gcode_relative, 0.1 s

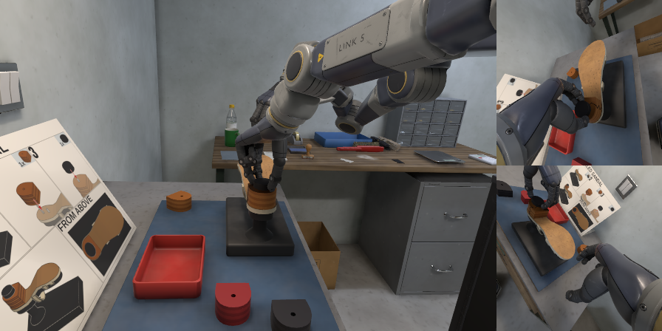R 407 -287 1079, 0 0 -100, 88 48 0, 69, tips 15 5 125, 24 89 125, 6 89 125, -10 40 67, -21 39 60. L 460 -27 1037, 0 1 -100, -55 84 0, 31, tips 15 -23 124, 24 -70 125, 6 -69 125, -10 -42 57, -22 -42 51. Base. Camera 538 547 1252, -8 -95 -31, -100 7 4

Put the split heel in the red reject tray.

T1 G91 G1 X0.0 Y0.0 Z0.0 A0.0 B0.0 C0.0 S69.0
T2 G91 G1 X0.0 Y0.0 Z0.0 A0.2 B0.1 C7.8 S15.9
T2 M100 (thumb) -0.9 0.1 0.0
